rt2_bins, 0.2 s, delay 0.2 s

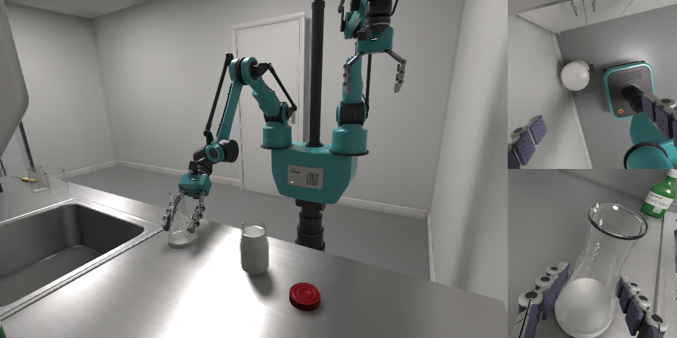R 815 -84 55, 81 28 -52, 32 -95 0, 62. L 414 307 372, 0 0 -100, 0 -100 0, 116. Camera 1255 424 387, -82 -50 -28, -51 86 -4

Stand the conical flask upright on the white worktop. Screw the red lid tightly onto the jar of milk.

0 113 123 137 128 128 128 28 155 126 110 127 121 134 0
